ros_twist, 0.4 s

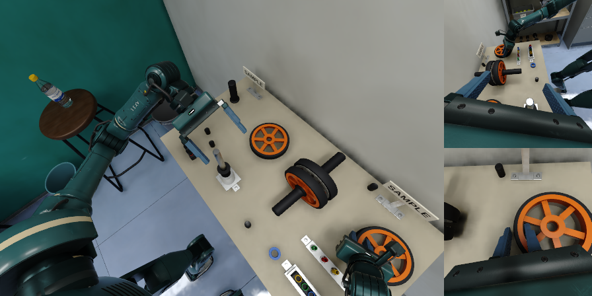R 619 -183 31, 58 18 -80, 30 -95 0, 27. L 459 196 297, 10 -82 -57, -93 12 -34, 110. Base. Camera 379 -30 748, 14 43 -89, 79 -59 -16

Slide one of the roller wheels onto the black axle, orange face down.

right_twist: {linear: {x: 0.001, y: 0.000, z: -0.021}, angular: {x: 0.00, y: 0.00, z: 0.00}}
right_gripper: {position: 0.027}
left_twist: {linear: {x: 0.000, y: 0.000, z: 0.000}, angular: {x: 0.00, y: 0.00, z: 0.00}}
left_gripper: {position: 0.110}
cmd_vel: {linear: {x: 0.000, y: 0.000}, angular: {z: 0.000}}
